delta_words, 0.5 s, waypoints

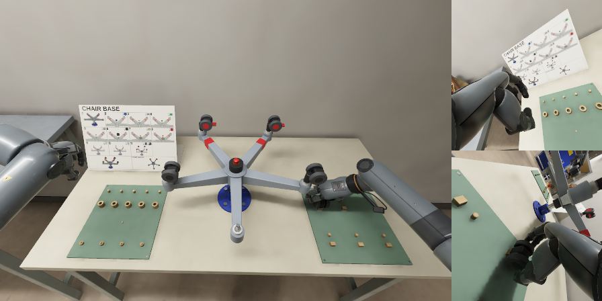R 369 673 447, 0 94 34, -100 0 1, 64, tips 16 6 123, 27 87 125, 6 87 124, -13 40 67. L -439 455 400, 0 100 1, 34 1 -94, 10, tips 18 -28 108, 26 -65 109, 6 -43 75, -13 -41 67. Base. Head -10 43. Camera 716, 0 68 73, 100 0 0

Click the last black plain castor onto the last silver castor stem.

R up 1 tipaway 0 close 11t500506500i499495500m500495500r500500500 L right 0 open 1t500501500i500500500m500500500r500500499 B500500500
